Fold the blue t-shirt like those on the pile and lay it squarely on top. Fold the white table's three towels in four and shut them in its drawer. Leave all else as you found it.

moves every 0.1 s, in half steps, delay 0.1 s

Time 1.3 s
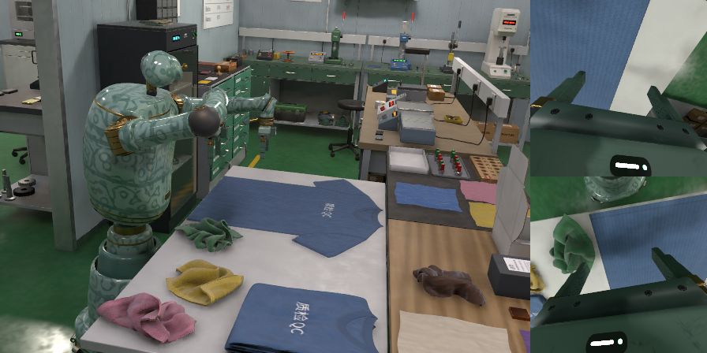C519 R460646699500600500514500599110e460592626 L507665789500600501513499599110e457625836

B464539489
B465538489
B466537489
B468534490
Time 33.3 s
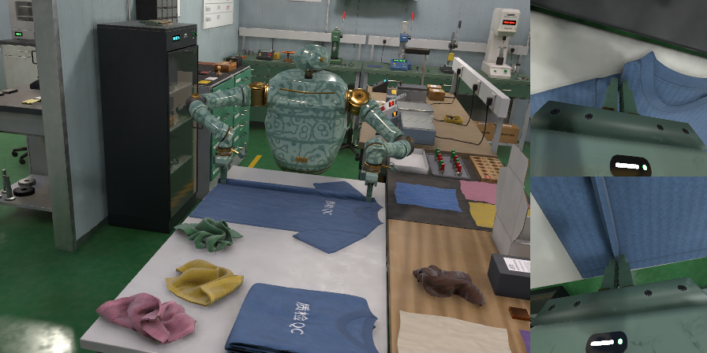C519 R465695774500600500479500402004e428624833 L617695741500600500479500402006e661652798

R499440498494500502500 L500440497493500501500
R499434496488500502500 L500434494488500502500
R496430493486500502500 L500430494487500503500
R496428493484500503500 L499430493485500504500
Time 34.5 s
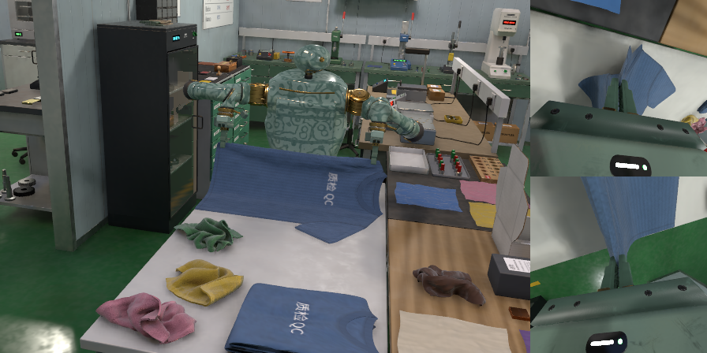C519 R464652769494596472480471406004e424608842 L616652737494596472480471406004e668633795

R499428493484500503500 L499428493484500503500
R498430494484500503500 L500430494486500502500
R498436494487500503500 L500436494487500503500e496478493
R499444496488500502500 L500444494488500502500
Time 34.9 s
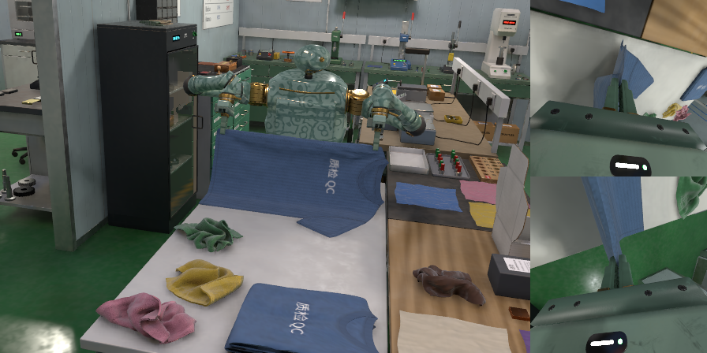C519 R464639768492593463481462409004e424605843 L616639736492593463481462409004e668628794

R499456496491500502500 L499458496491500502500
R497470497493502501500 L499470498493500501500
R499486498 L500484500
R500494500498500501500
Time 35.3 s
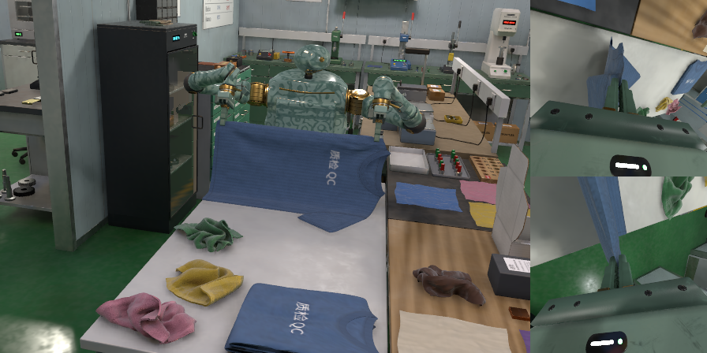C519 R463631767491590458481457412004e424602843 L616631735491590458481457412004e668624793

hold
hold
hold
hold
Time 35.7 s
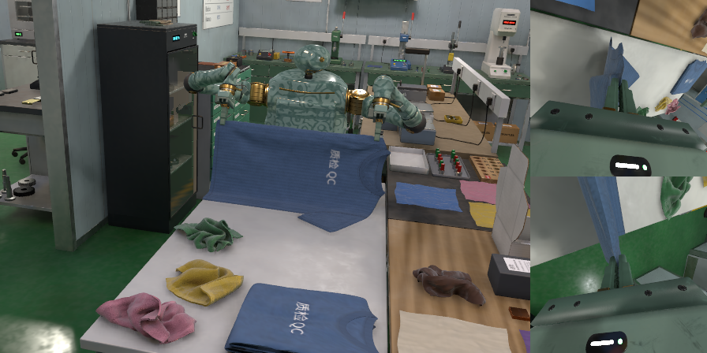C519 R463631767491590458481457412004e425602843 L616631735491590458481457412004e668624793

hold
hold
hold
hold
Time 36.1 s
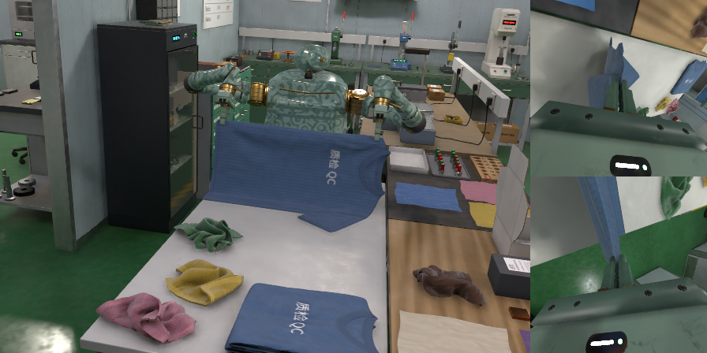C519 R463631767491590458481457412004e425602843 L616631735491590458481457412004e668624793

hold
hold
R498496501 L500496500
R500488503497500500500 L500488500497500500500
R500476503496500501500 L501476502496500501500
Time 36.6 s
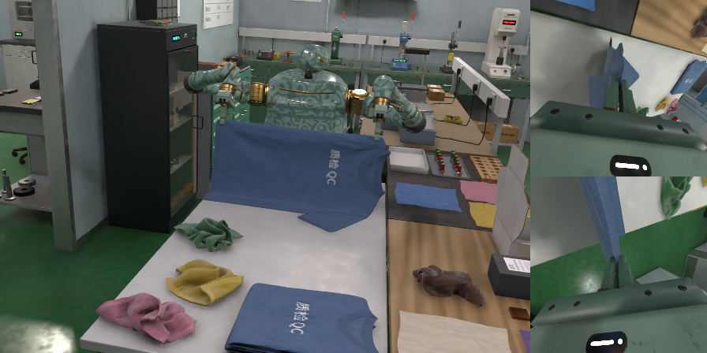C519 R463630767491590458481457412004e424602844 L616630735491590457481457412004e668624793

R500460503493500501500 L501460504493500501500
R500446503491500502500 L501446504491500502500
R501434504490500503500 L501434504490500503500
R501428504488500502500 L503426503488500502500
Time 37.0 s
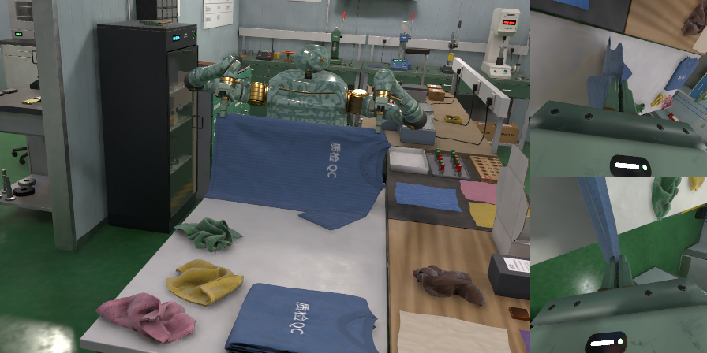C519 R463622767490588454482453414004e425600844 L616622735490588453481452414004e668620793

R501424504487500503500 L503424503488500502500e492464494
R498424504487500503500 L500424503488500502500
R500424503487500503500 L500424503487500503500e498458501
R501422504488502502500 L501422504487500503500e498452504
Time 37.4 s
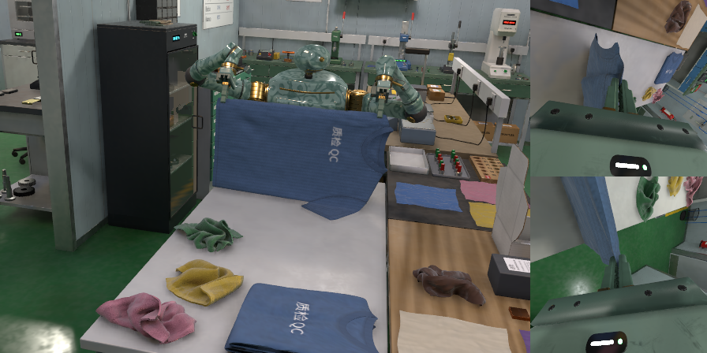C519 R463606768489584446483445418004e426594845 L616606736488584447482446418004e667612792

R501422504488502502500 L503422503487500503500
R501422504487500503500 L501422504487500500500
R498424504487500503500 L501424504487500500500e495452507
R498424504487500503500 L500424503487498503500
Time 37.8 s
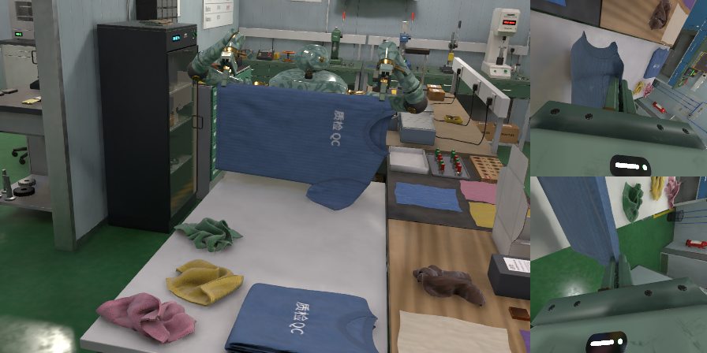C519 R464590769487579439484438423004e428588845 L616590736487579440483438423004e665603792

R501422504487500503500 L503422503487498503500
R501424504487500503500 L503424503487500503500
R501430504490500503500 L501430504488500502500e492462509
R501440504491500502500 L501440504490500501500e492466509
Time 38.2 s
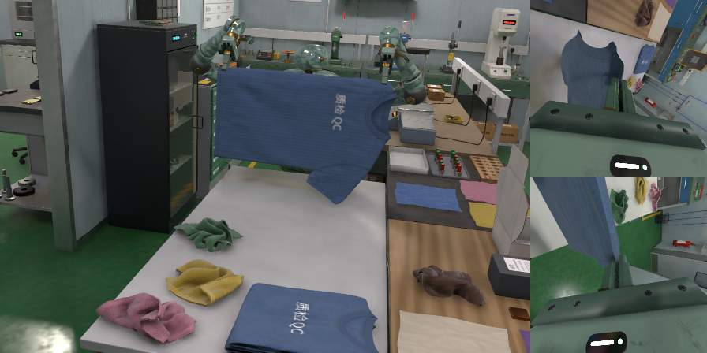C519 R464575769486573433485432429004e431581845 L616575737486573434485432428004e663593793

R500454503491500502500 L501452504493500501500e491476505
R498468501 L500468503494500502500e493488501
R498482501 L500482500496500501500e500496503
hold
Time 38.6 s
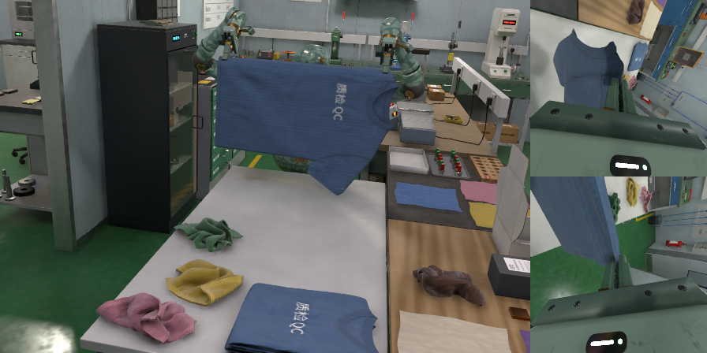C519 R464566769485570430486429431004e434576845 L616566737485570430486429431004e661587795

hold
hold
hold
hold
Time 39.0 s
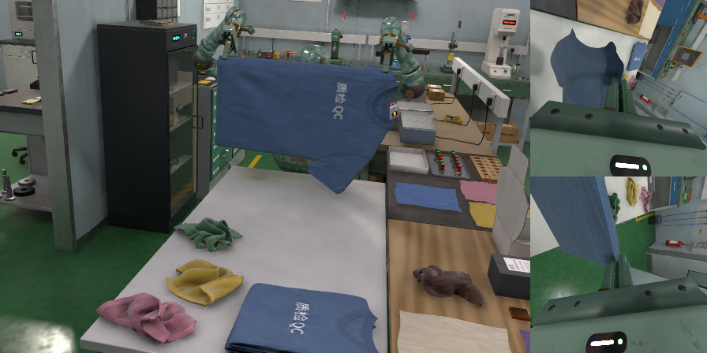C519 R464566770485570430486429431004e434576845 L616566737485570430485428432004e661587795

hold
hold
hold
hold
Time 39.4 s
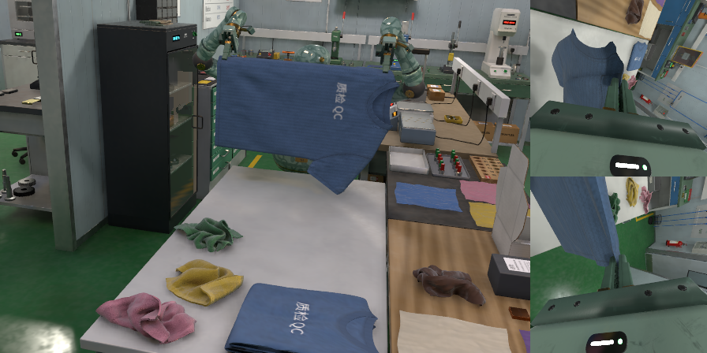C519 R464566770485570430486429431004e434576845 L616566737485570430485428432004e661587795

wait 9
R500504494 L502500493
R501510483 L503504482
R502520472 L501510467
R500526463 L499516462
R496536459 L496530459
